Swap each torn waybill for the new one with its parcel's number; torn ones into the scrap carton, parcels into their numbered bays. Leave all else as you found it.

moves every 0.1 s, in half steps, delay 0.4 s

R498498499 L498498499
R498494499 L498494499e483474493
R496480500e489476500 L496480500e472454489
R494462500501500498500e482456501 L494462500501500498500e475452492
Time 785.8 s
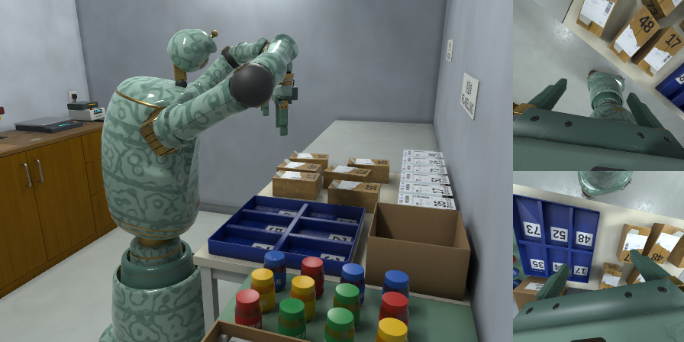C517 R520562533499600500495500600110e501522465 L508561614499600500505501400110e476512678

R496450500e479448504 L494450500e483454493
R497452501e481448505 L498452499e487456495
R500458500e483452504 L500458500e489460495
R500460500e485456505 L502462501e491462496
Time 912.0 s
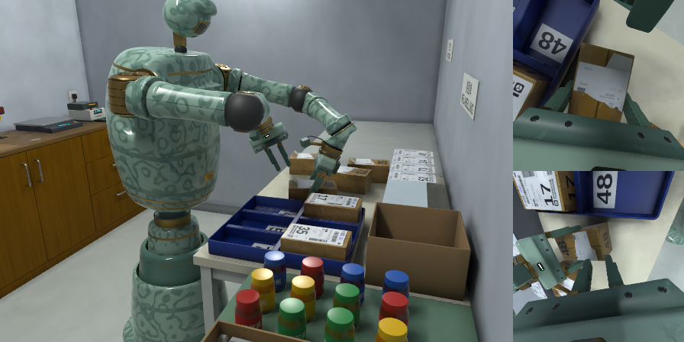C517 R523595548543590495410543508025e495539478 L541612542459591504509500600081e542548608

hold
hold
R513516501500500496500
R526532500499500491500
R530538499499498491500
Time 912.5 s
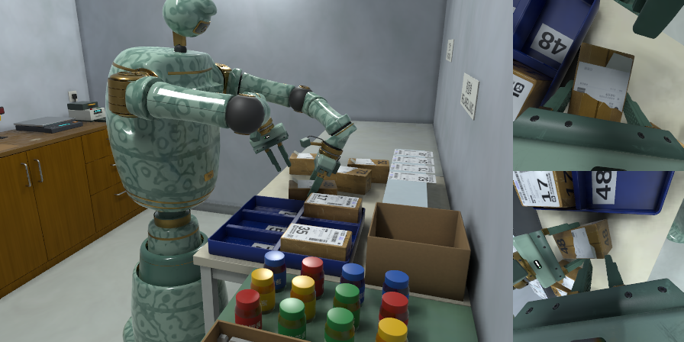C517 R523595549544590496411544509025e496540479 L541612542459591504509500600081e542548608

R528536501499498491500
R526522500
R522508498
R516500498 L498498499
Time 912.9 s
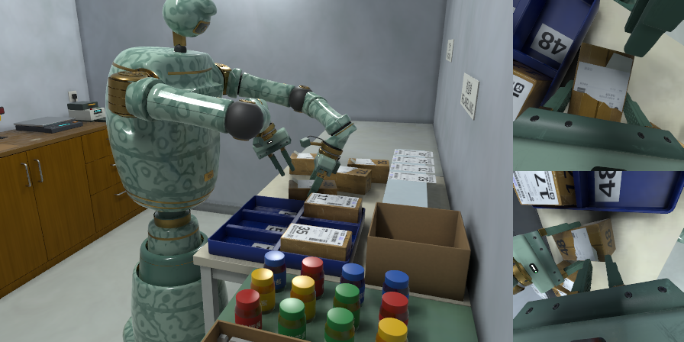C517 R527600549547588495412547508025e495543479 L541612542459591504509500600081e542548608

R516498498501500498492
R519486497
R517476496500500496478
R500486500
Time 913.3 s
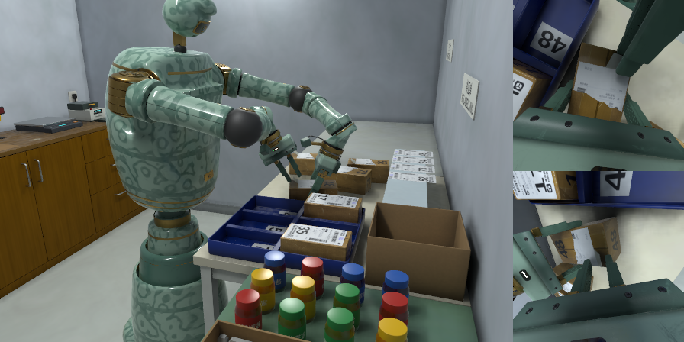C517 R531604549549587496413549507026e494548480 L541612542460592504510500600081e542548608

R491494501 L497502501
R491498501 L497504501
R495496502503500499500
R496494498513500499500 L501504503
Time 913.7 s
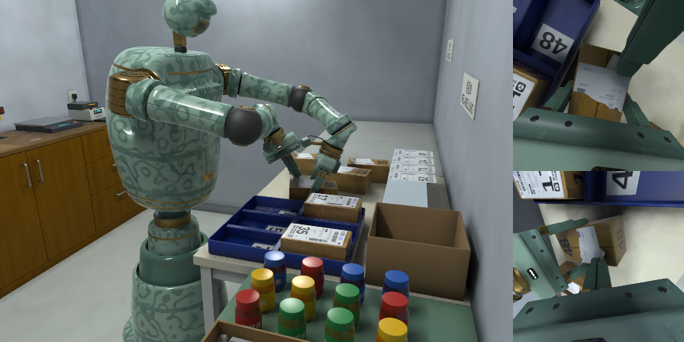C517 R533602548549587496413549508000e494546479 L541611542459591504509500600081e542548608

R495492496528500496500 L502506501
R494492493534500496500 L500506500
R496490494536500497500
R496490494536500497500
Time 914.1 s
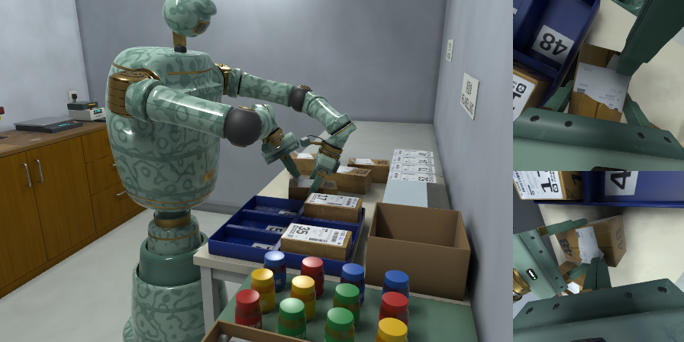C517 R533602548550587498414550509000e494547479 L541612542459591504509500600081e542548608

R497490492535500495500
R497490492535500495500
R497490492535500495500
R497490492534500496500
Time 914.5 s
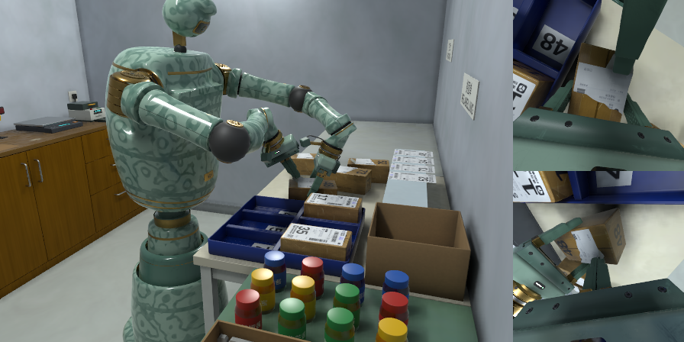C517 R532602547551584519414547521000e487553468 L540612541459591503509500600081e542548607

R497490490534502496500
R496492490535502495500
R496492488532500496500
R497486490520500498500
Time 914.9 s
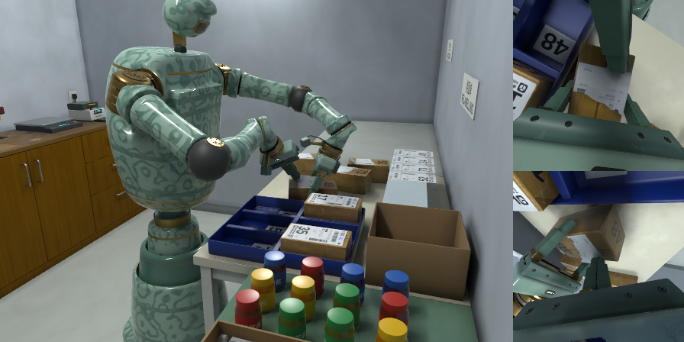C517 R532602546553574541416542533000e476560457 L540612541459591503508500600081e542548607

R497478490
R497474490
R499474493
R500484496
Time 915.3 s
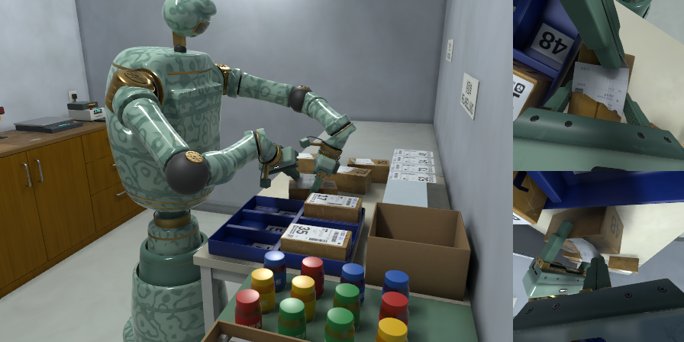C517 R532600544555561558417535542000e466566450 L541612541460591503509500600081e542548608

R501492498
R500496500
hold
hold
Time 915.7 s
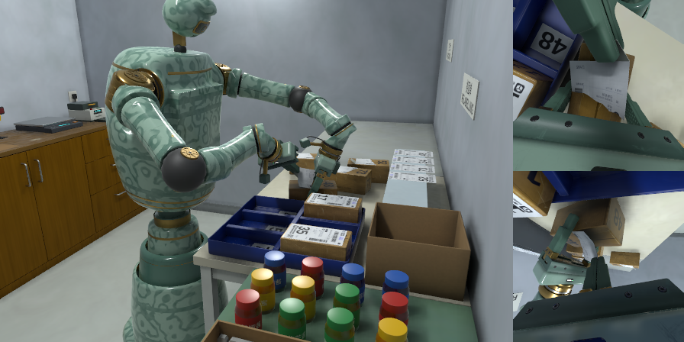C517 R532595542555560558417535543000e464563448 L541612542460591504510500600081e542548608

L499500502500500500517
hold
hold
hold
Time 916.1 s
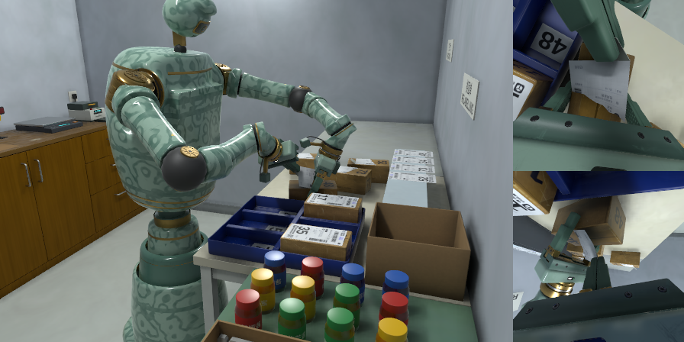C517 R532595542555560558417535543000e465562447 L541612542460591504509500600081e542548608

hold
hold
R493490484486502498500 L505482498
R484472459460504497500 L519448497499500497500
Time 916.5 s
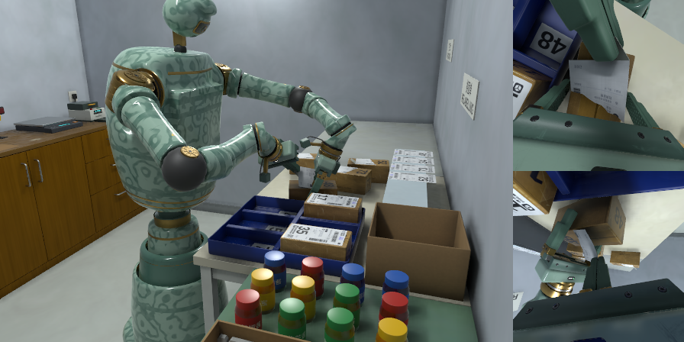C517 R532595542555560558417535543000e465562447 L541612542460591504510500600098e542548608

R487460430447508498500 L528424501502494494500
R501460408447512498500 L528420505505484493500
R517468395455512499500 L529430509507468492500
R529474391468512500500 L524448516511450489500
R536480390477514499500 L521464522515440489503e505450536
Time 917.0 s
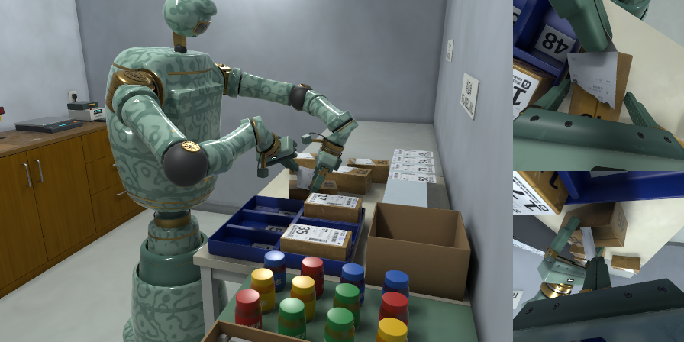C517 R530592538557566549418542539000e466558446 L543607541460592503510500600098e542545608

R540480391480514501500 L516472524516436487500
R540480391480512501500 L516476524516436487500
R539480393479512498500 L515478526515434489500
R537480392479512498500 L515480528515434491500
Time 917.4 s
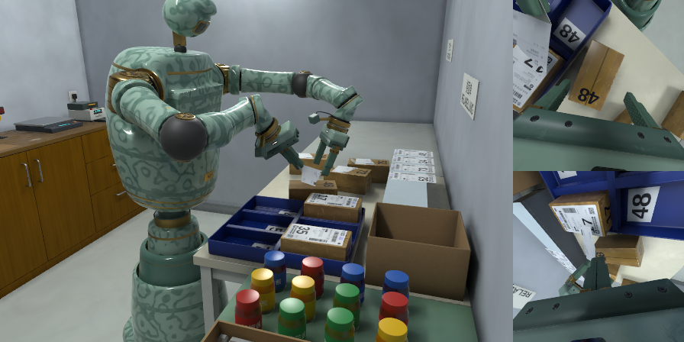C517 R533585516560577520421554530000e466543441 L549593544466594500485495599098e544534612

R537480392481514499500 L514482525515434491500
R540484395481512499500 L514482525515434491503
R543488399481512499500 L515482526514434493500
R550496408484510498500e507492503 L515484526511434494500
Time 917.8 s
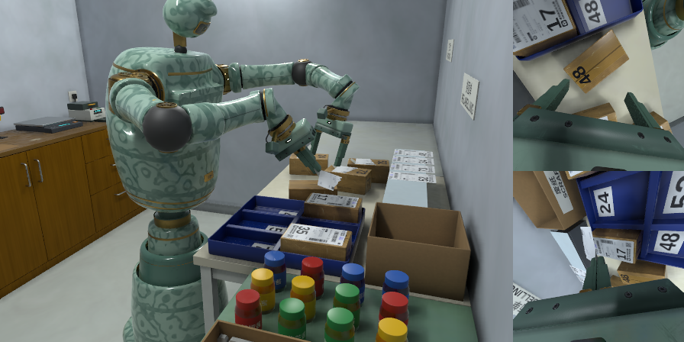C517 R542581492562579503424558529000e460538436 L553588549476597497439487578101e544525619

R559508423486508497500 L514484523509434493500
R566520438490506494500 L514486525509434493500e491464511
R570532451494504493500 L515488526509432495500e489464511
R572538460497500492500 L514488523506432496503
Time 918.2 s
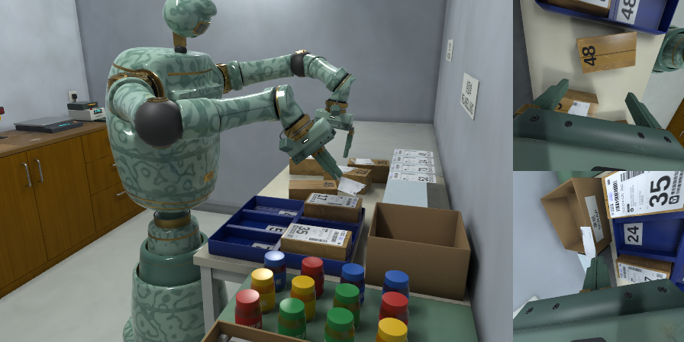C517 R551578468561578486427563527000e458535435 L556584555484599498408486537104e543517624

R574540467497500492500 L514488523506432496500
R557532478 L516488524506432496500
R525516493 L514490523503432497500
L514490523502432496500
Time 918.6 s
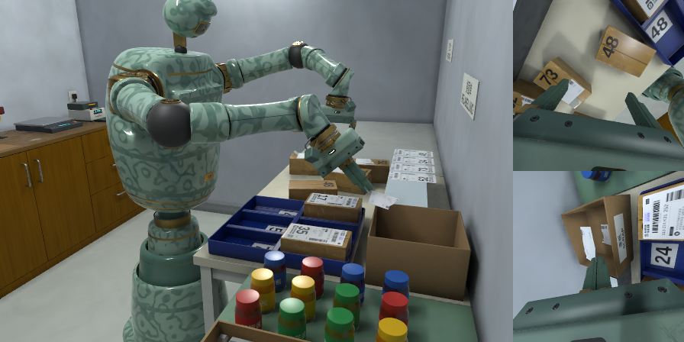C517 R565582454563575478430567525000e463538438 L560581560490599499402490486104e541510627

R498498504 L513492522502432496500e495498524
L515492521502432496500e495500522
L517494522502432496500e495502522
R499502502501500498540 L515494521502432496500e495504522
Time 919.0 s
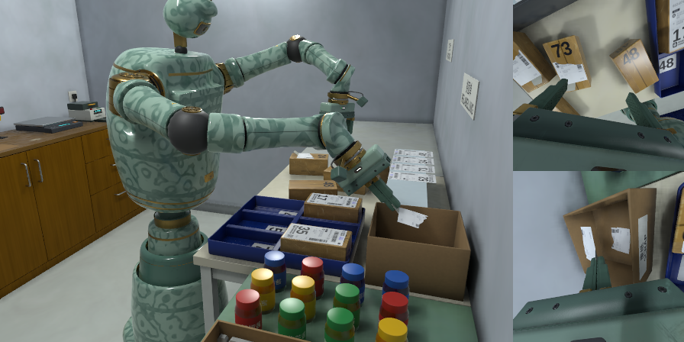C517 R577589448565573477432569524000e470542443 L563579565494600498422494438107e539504630

L514492523500432496500e494498521
L514492523500434496503e496500516
L515492521502438496500e495498511
L510496517501452498500e498502510
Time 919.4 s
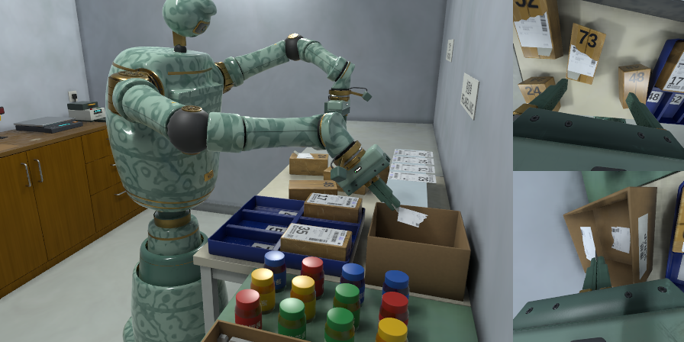C517 R576589448565572477432569524000e470541444 L567578570498600497463497407107e538504635

L505496509501472498500e500504506
L500498504501488498500e501504503
L499500502
hold
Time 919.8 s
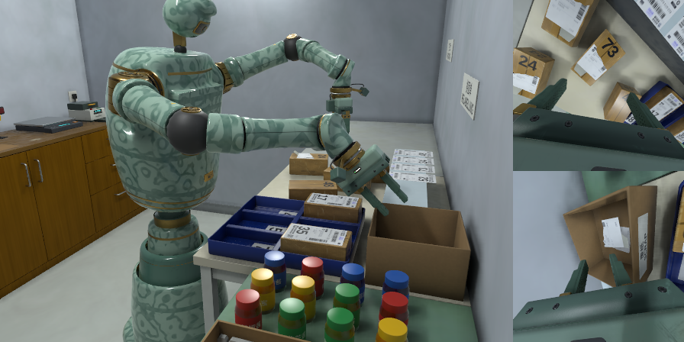C517 R576589449566572477433570524040e470542443 L570576574502600498512498401110e537504638

hold
hold
R460476508494490509500 L493498543502482501500
R425456519489480517496 L487500585506462502500
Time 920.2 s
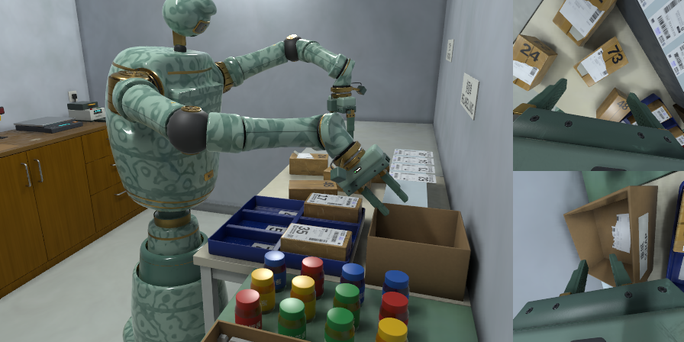C517 R577588448566572477433570524040e470541444 L571576576503600499525498403110e537504639

R420454539485468522500 L480498602507456503500e471514577
R435470554483458526496 L481500600507454503500e471528577
R457488563482452527500 L485502600507454503500e468532573
R474496569484448524494 L485500600507456503500e462520567
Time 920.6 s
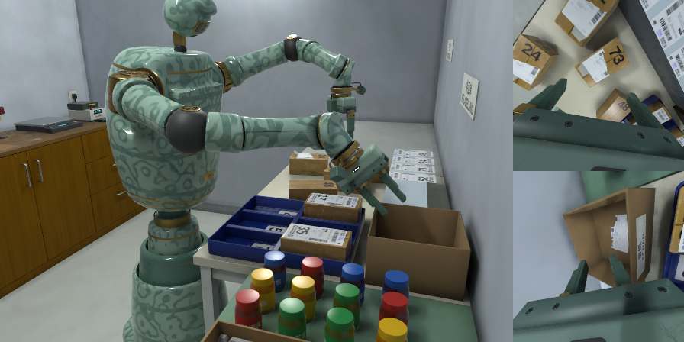C517 R574587449564573478430568521040e468540442 L571576579503600500530499405110e536504642

R483504575485446522500 L483500601507456505500e460518561
R487506575485446522495 L482498598509454506500e458528561
R490508572485446522500 L484500599509454504500
R491510570487446523495 L484502599509454504500
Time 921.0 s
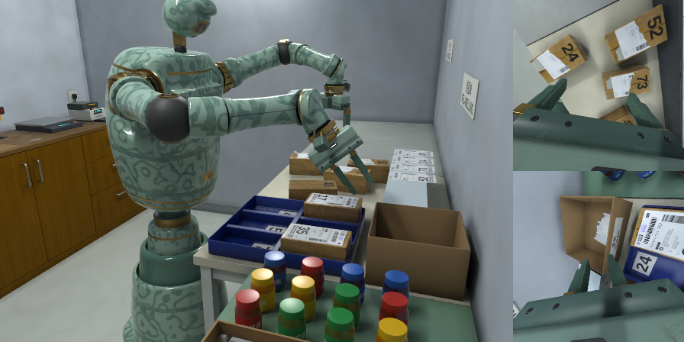C517 R560580459556581486417556491032e462534437 L568576601500600506561504421110e529509658

R491508570487446521500 L481500600509454504500
R489508569485448520495 L482498592507458503500
R489508569485448520500 L489498558506474502500e474526526
R489508569485446520497
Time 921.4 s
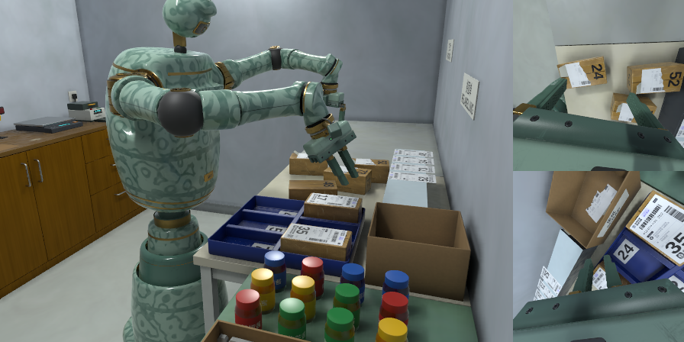C517 R557582475546589497421539452021e468532441 L564576622495599510583509446110e520514672

R491508565485446520500 L499500502
R491508565485448520494
R490506563485450520500
R491504555487456516500
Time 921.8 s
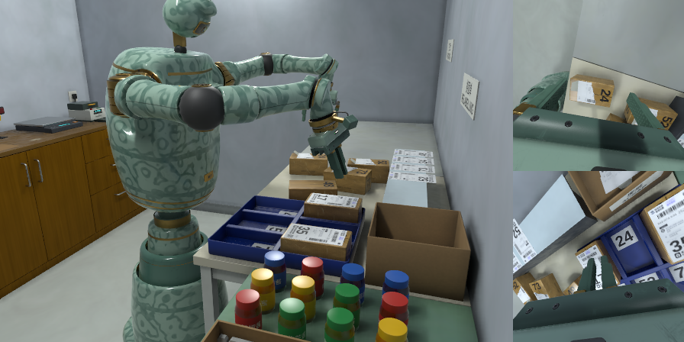C517 R555584491531595503443521421011e478531449 L561576640490599512595513472110e511520680

R494504536492472510500
R497502518496486505500
R498500506499494502500
hold
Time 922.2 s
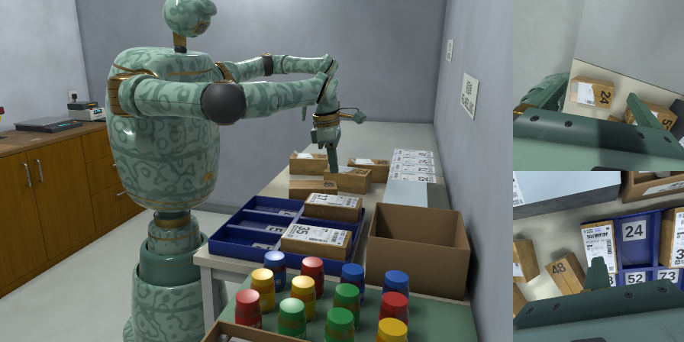C517 R553585505514599501477505403000e487530460 L561576640490599513595514472110e512520680

hold
hold
B499503494
B498507484
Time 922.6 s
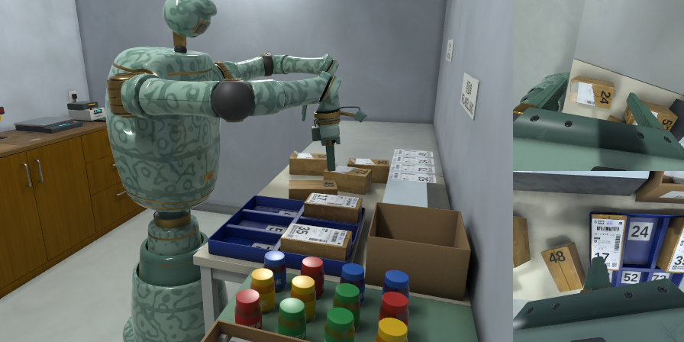C517 R552586510509600499492500400000e490530466 L561576640490599513595514472110e512520680

B497512473
B496517462
B495522452
B494526444
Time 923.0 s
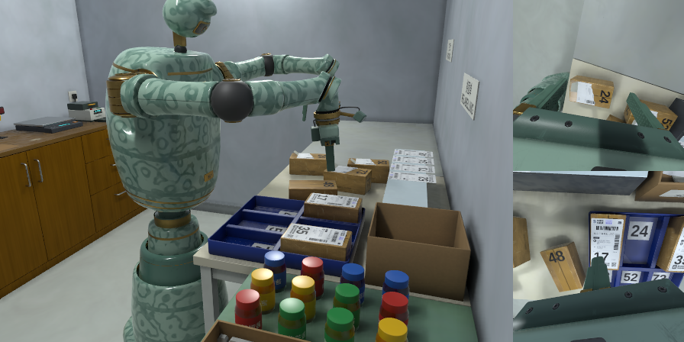C517 R552586509509600499491500400000e490530466 L562576639490599513595514471110e512520680

L499500502 B493529437
B492531430
B492533426
B493535424
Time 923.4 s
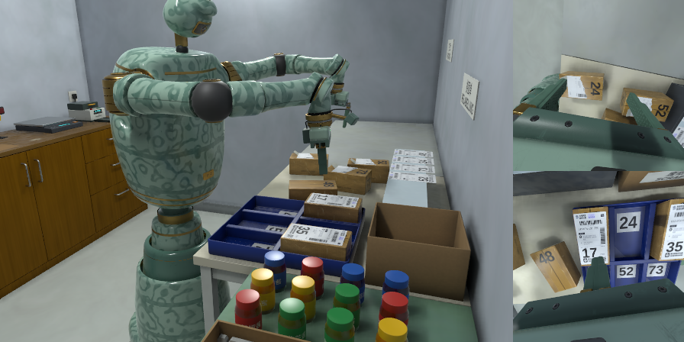C517 R545586502509600498478500402000e479530466 L572576630492599515590514459110e525520677

B493536422
B492535423
B492534426
B493532430
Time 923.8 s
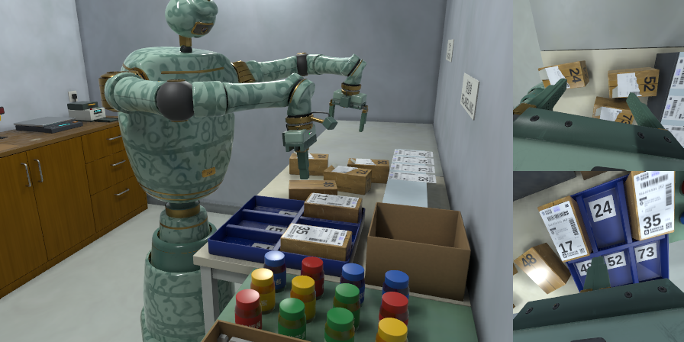C517 R530586493508600496458500409000e459530471 L584576612495599516579514441110e548520668

B494529435
B494526442
B494523451
B495518460
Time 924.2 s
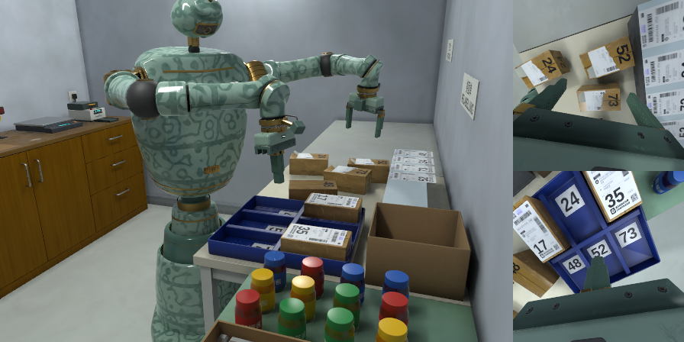C517 R513586486507600494438500422000e439530482 L593576589499599517564514424110e572520652

B497513471
B498508482
hold
hold
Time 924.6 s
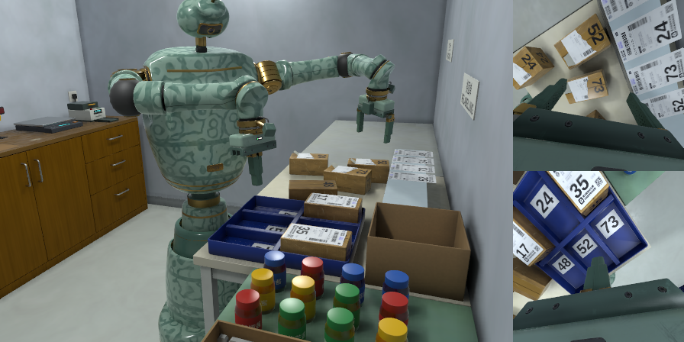C517 R501586484506600493426500433000e426530493 L597576572502599517550514414110e587520636

hold
hold
hold
L534504527503484499500
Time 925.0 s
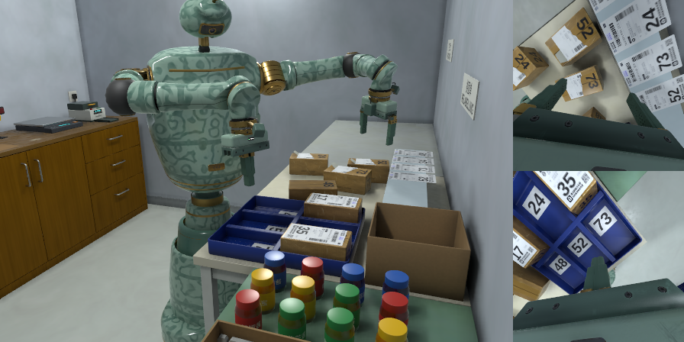C517 R497586483506600493423500437000e421530497 L597576567502599517546514412110e591520630

L568508551505468498500
L581510561505462498500
L582510559506460496500
L582510559506460496500
L582508559506462496500
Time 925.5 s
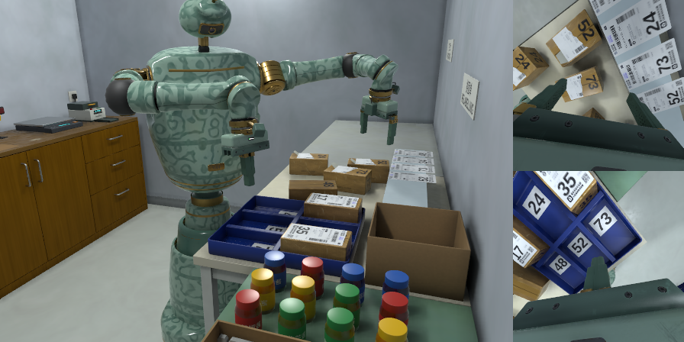C517 R497586483506600493423500437000e422530497 L600576569502598517550514415110e591521632

L583510562509462495500
L580512558509462495500
L576518548506466496500
L570526535504474495500
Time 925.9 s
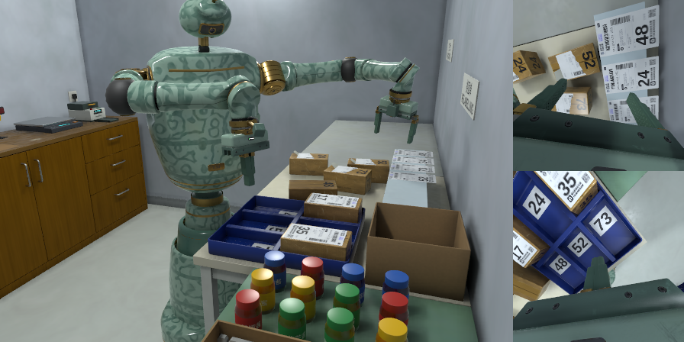C517 R497586483506600493423500437000e422530497 L618579581498598521573516434110e590525637

L559538515504486495500
L544546498502496496500
L524534495
L508516497
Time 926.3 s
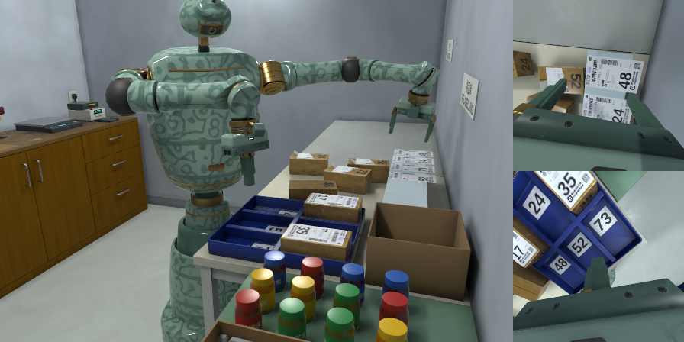C517 R497586483506600493423500437000e422530497 L635582593493597525589517457110e591525634

hold
L500500500
hold
hold
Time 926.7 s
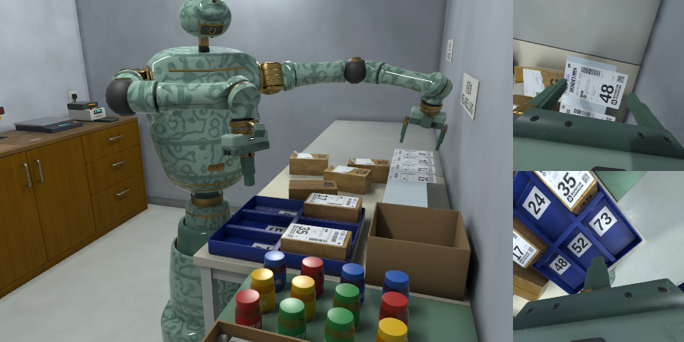C517 R497586483506600493423500437000e422530497 L645591594492596526592517464110e592525624

hold
L497508503501498503500
L495514502502498505500
L497516501502500505500
L497516501502500505500e498516488
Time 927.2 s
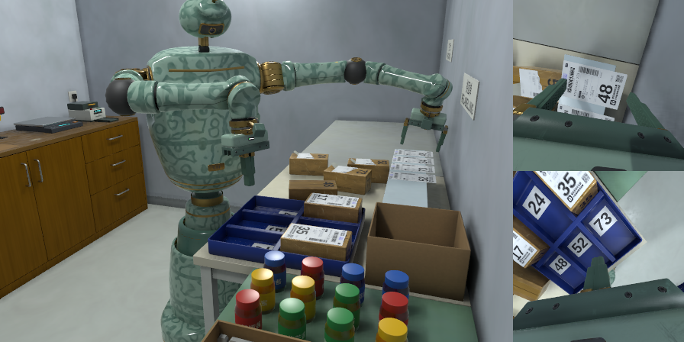C517 R497586483506600493423500437000e422530497 L645591594493596525592516463110e592526624

L497516503502500505500
L494518504501500507500
L490518503501500507500
L490518503502500505500
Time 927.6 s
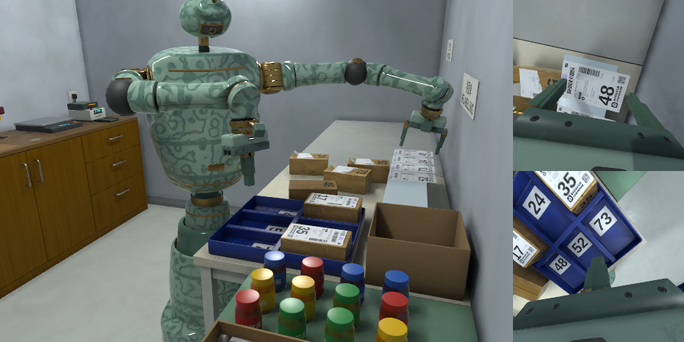C517 R497586483506600493423500437000e422530497 L644594594490596527591519464110e592526621

L494510504
hold
L499488502
L499480502
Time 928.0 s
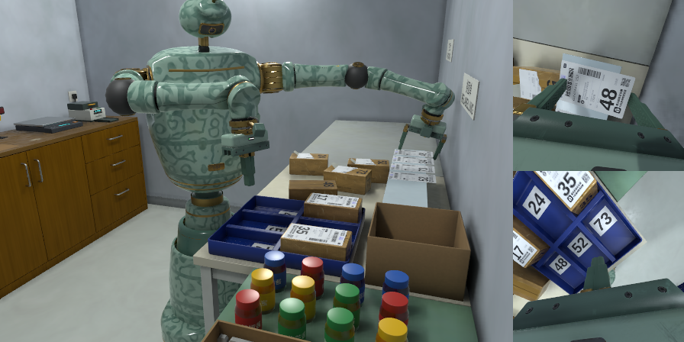C517 R497586483506600493423500437000e422530497 L643598595485595528590525465110e592530618

L497474501
L495474502
L493474501
L490476503
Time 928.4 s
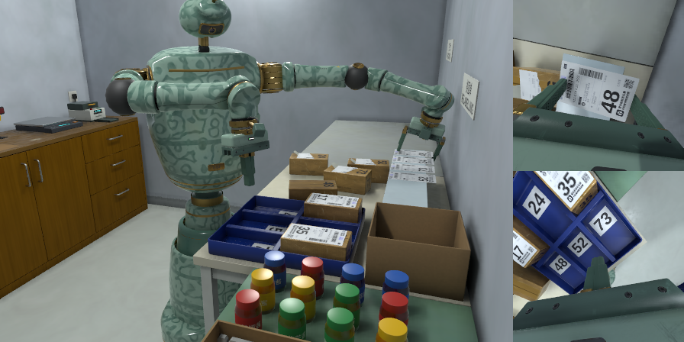C517 R497586483506600493423500437000e422530497 L642599595484595529590526465110e592530618

L487478506
L484480508499500497500
L479484509497500492500
L477488508496498490500
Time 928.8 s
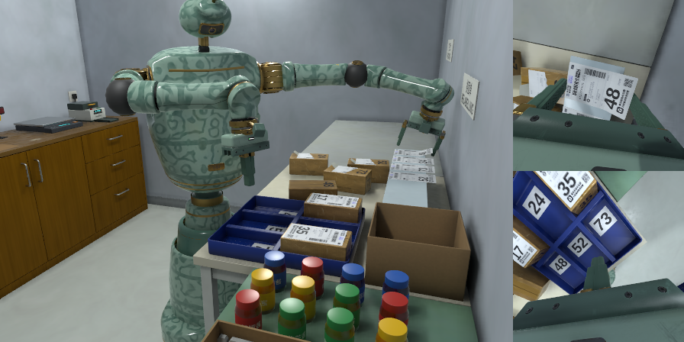C517 R497586483506600493423500437000e422530497 L642594596484595529590526465110e592528621

L479494509496498490500
L483498506497500492489
L497502501498500495500
L513502494499500497477
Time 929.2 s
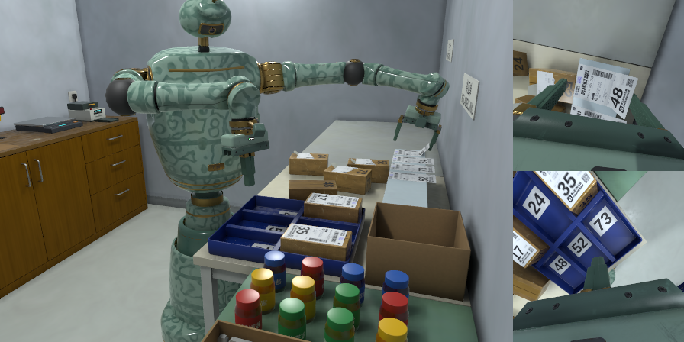C517 R497586483506600493423500437000e422530497 L638589597487595527591522464110e591527630

L520504493
L521504491499500497478
L520502493
L522500494499500497478
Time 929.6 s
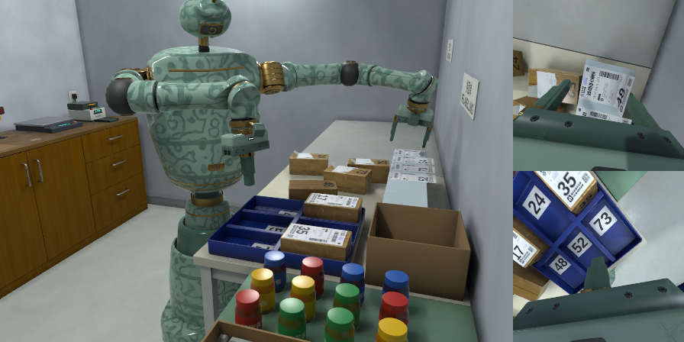C517 R497586483506600493423500437000e422530497 L636589598494597525592515464099e590528638

L523502492
L521502491499502497478
L520502493
L519502495
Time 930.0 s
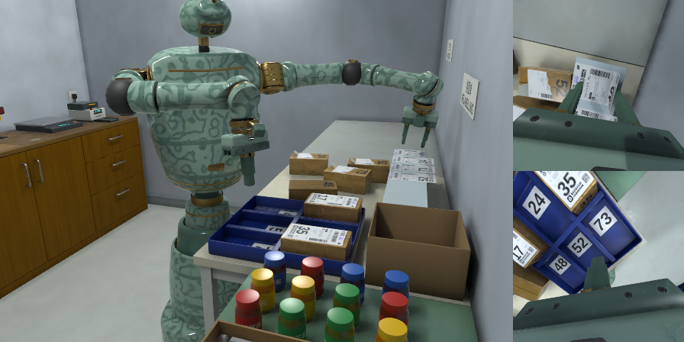C517 R497586483506600493423500437000e422530497 L640590596495597524592514465055e591527633

L512500496
hold
hold
L498498499501500498489
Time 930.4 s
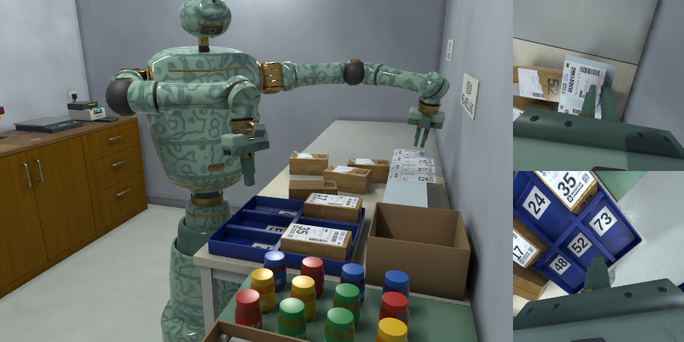C517 R497586483506600493423500437000e422530497 L645590594496597524592513464011e592527627

hold
hold
hold
hold
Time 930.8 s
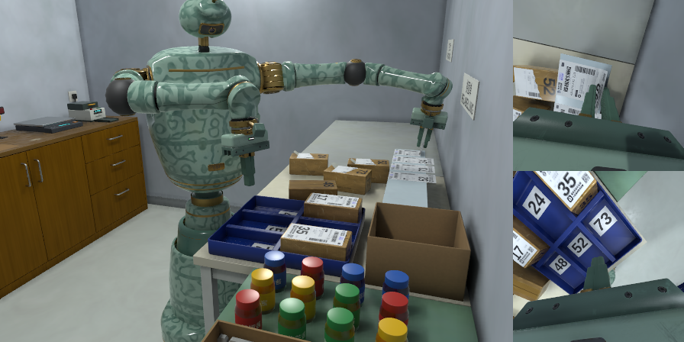C517 R497586483506600493423500437000e422530497 L647591594496597524592512464011e592527625

hold
hold
hold
L492478503
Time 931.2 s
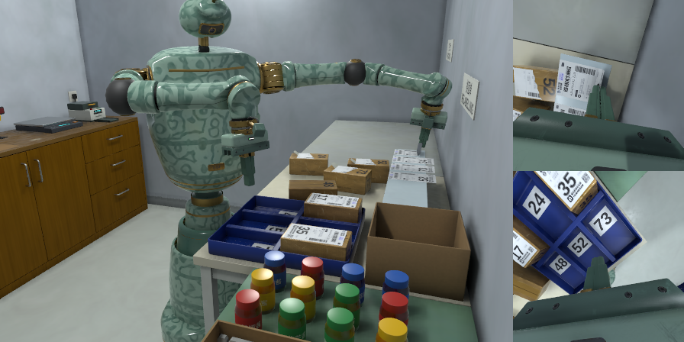C517 R497586483506600493423500437000e422530497 L647591594497597524592512464000e592527625

L487458506
L479452509
L475452509
L479446509499498502500
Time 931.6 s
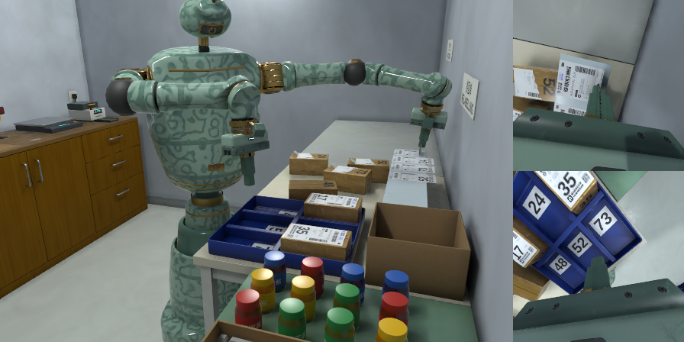C517 R497586483506600493423500437000e422530497 L647591594497597524592512464000e592527625

L483438506
L481434503499504502500
L478432500499508502500
Re500502500 L467444486497520501500e497486514
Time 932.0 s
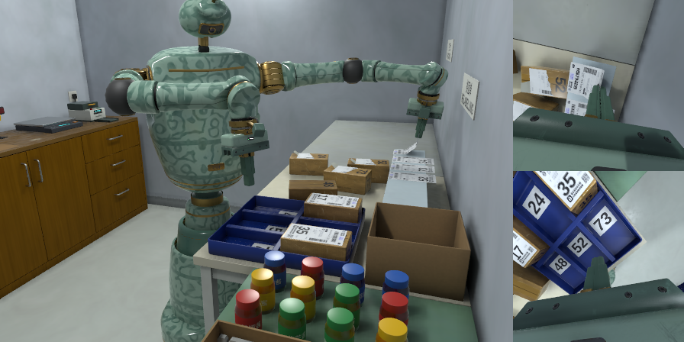C517 R497586483506600493423500437000e422530497 L643581595497597524592511464000e591526631

L449468466494540504500
L436486457491554505500
L431494452491560505500
L430496450490560504500
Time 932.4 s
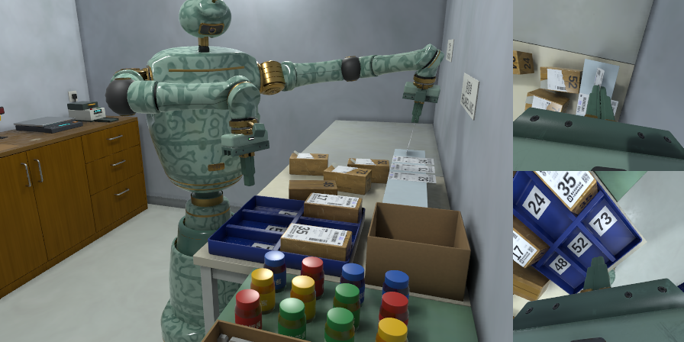C517 R497586483506600493423500437000e422530497 L639567596497597523591512461000e590524635

L430496450489560506500
L430496450489560506500
L429498447489560506500
L429498447491562505500
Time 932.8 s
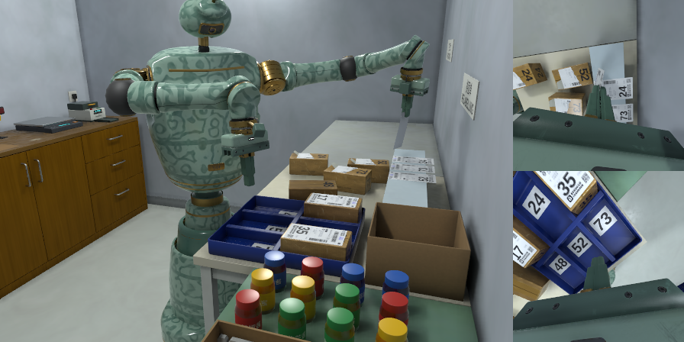C517 R497586483506600493423500437000e422530497 L626562587503598517571510430000e589525639

L426498448492562503500
L424498448492562503500
L426500448493562501500
L427502447494562498500e501476470
